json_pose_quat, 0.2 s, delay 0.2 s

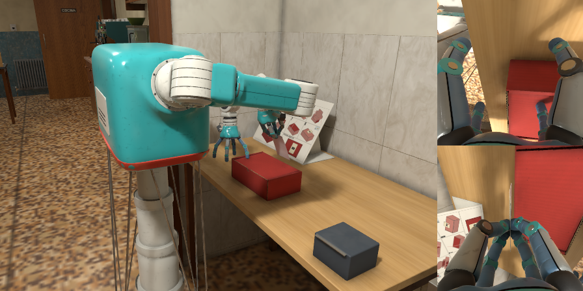R 489 30 204, 43 3 -90, -69 66 -30, 0, tips 0 -5 122, 5 0 123, 0 5 123, -6 0 123. L 377 180 87, -6 -17 -98, 65 74 -17, 123, tips 0 68 123, 69 0 123, 0 -68 123, -69 0 123. Base. Camera -243 -997 607, 41 85 -34, 90 -43 -1
{"right": {"position": [0.489, 0.030, 0.204], "rotation": [0.206, -0.403, 0.889, -0.075], "gripper": 0.000, "thumb": [0.000, -0.005, 0.122], "index": [0.005, 0.000, 0.123], "middle": [0.000, 0.005, 0.123], "ring": [-0.006, 0.000, 0.123]}, "left": {"position": [0.377, 0.180, 0.087], "rotation": [0.001, 0.346, 0.934, -0.092], "gripper": 0.123, "thumb": [0.000, 0.068, 0.123], "index": [0.069, 0.000, 0.123], "middle": [0.000, -0.068, 0.123], "ring": [-0.069, 0.000, 0.123]}, "base": [0.000, 0.000, 0.000]}

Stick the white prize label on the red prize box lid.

{"right": {"position": [0.486, 0.029, 0.199], "rotation": [0.207, -0.403, 0.889, -0.074], "thumb": [0.000, 0.021, 0.101], "index": [-0.033, 0.000, 0.085], "middle": [0.000, -0.032, 0.087], "ring": [0.030, 0.000, 0.086]}, "left": {"position": [0.377, 0.180, 0.091], "rotation": [-0.002, 0.346, 0.934, -0.091], "gripper": 0.124, "thumb": [0.000, 0.069, 0.123]}}
